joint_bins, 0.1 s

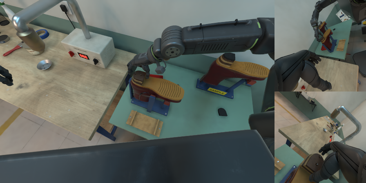R joints 99 46 -106 123 80 -42 20, 426 -42 265, -3 3 -100, 45 89 1, 66, tips 12 0 104, 20 78 105, 5 78 106, -8 35 53, -18 34 48. L joints 55 118 -43 123 140 -71 -54, 304 362 410, 0 0 -100, -46 89 0, 66, tips 13 0 105, 18 -79 105, 3 -79 105, -10 -79 102, -23 -79 90. Torso joints 859. Base. Head -5 61. Camera 118 -5 661, 49 -5 -87, -10 -100 0

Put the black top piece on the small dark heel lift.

134 130 129 129 134 125 128 217 128 128 128 128 128 128 128 128 128 128 128 128 128 128 128 128 128 128 128 128 128 128 211 128 128 128 128 128 128 128 128 128 128 128 128 128 128 128 128 128 128 128 128 128
